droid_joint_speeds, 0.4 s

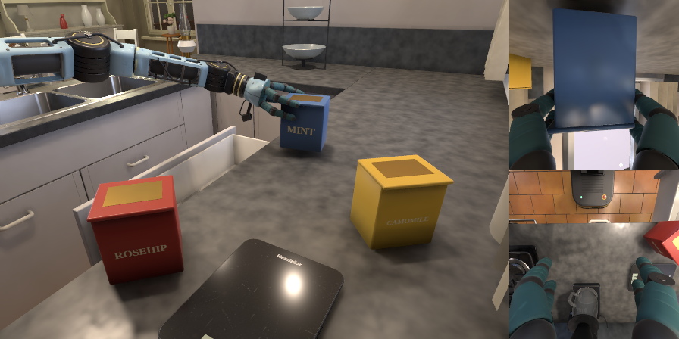R joints 130 3 -107 62 131 -98 -34, 475 14 1196, 0 0 -100, 0 100 0, 112, tips 19 -66 131, 19 66 131, -19 66 131, -19 -66 131. L joints 43 89 -64 44 7 28 0, 482 814 1037, 91 30 -29, -31 95 -1, 87, tips 19 52 131, 19 -50 132, -19 -60 131, -19 50 132. Torso joints 701. Camera 834 44 1283, -47 75 -46, 85 52 -2

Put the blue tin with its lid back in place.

[0.00, 0.00, 0.00, 0.00, 0.00, 0.00, 0.00, 0.00, 0.000, 0.000, 0.000, 0.000, 0.000, 0.000, 0.000, 0.000, 0.000, 0.000, 0.000, 0.000, -0.03, -0.03, -0.01, -0.03, 0.09, 0.01, -0.08, 0.35, 0.000, 0.000, 0.000, 0.000, 0.000, 0.000, 0.000, 0.000, 0.000, 0.000, 0.000, 0.000, 0.000]
